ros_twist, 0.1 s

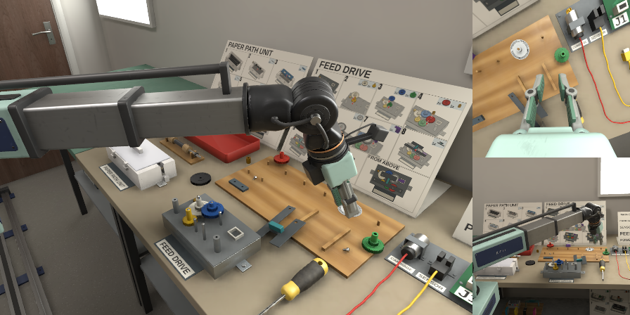R 676 -575 109, 34 -16 -93, -41 -91 0, 27. Base. Camera 203 -847 512, 54 68 -50, 77 -63 -4

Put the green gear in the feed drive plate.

twist: {linear: {x: 0.060, y: -0.085, z: -0.063}, angular: {x: 0.00, y: 0.00, z: 0.00}}
gripper: {position: 0.027}
cmd_vel: {linear: {x: 0.000, y: 0.000}, angular: {z: 0.00}}
